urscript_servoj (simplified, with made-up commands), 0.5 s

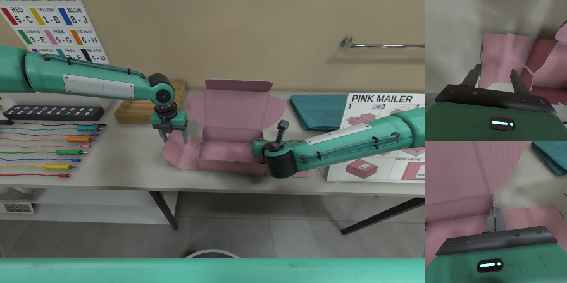R joints 101 44 -125 135 18 -83 114, 554 -197 56, 84 -8 -53, -9 -100 0, 2. L joints 115 34 -121 109 106 -67 60, 544 142 76, 0 -3 -100, -10 -99 3, 69. Torso joints 519. Base. Head 0 47. Camera 132 1 510, 68 0 -73, 0 -100 0
right: servoj([1.7658, 0.7685, -2.1777, 2.3541, 0.3128, -1.4406, 1.9954])
right: rq_move(250)
left: servoj([2.0036, 0.5918, -2.1041, 1.8956, 1.8482, -1.1742, 1.0508])
left: rq_move(94)
set_torso([0.519])
set_base([0.000, 0.000, 0.0000])
set_head([-0.0003, 0.8195])

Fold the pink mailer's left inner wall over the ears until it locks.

right: servoj([1.7533, 0.7651, -2.1860, 2.3404, 0.3114, -1.4269, 1.9958])
right: rq_move(255)
left: servoj([2.0165, 0.7074, -2.1461, 1.9005, 1.8221, -1.1970, 0.9448])
left: rq_move(224)
set_base([0.000, 0.000, -0.0001])
